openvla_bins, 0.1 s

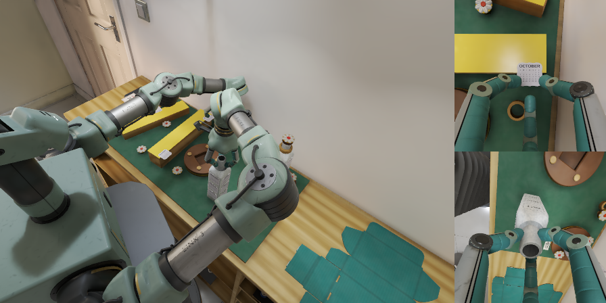R -20 32 837, -8 63 77, 85 -36 38, 23, tips 0 -19 146, 16 11 146, -17 11 146. L -68 -171 1193, -44 34 83, 16 -88 45, 29, tips 0 23 147, 19 -12 146, -20 -11 147. Base. Camera 898, 4 -66 -75

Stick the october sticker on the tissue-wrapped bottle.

138 137 124 138 119 137 14 128 128 128 128 128 128 128 128 128 127 130 131 128 128 128 52 128 128 128 128 128 128 128 128 128 128 128 128
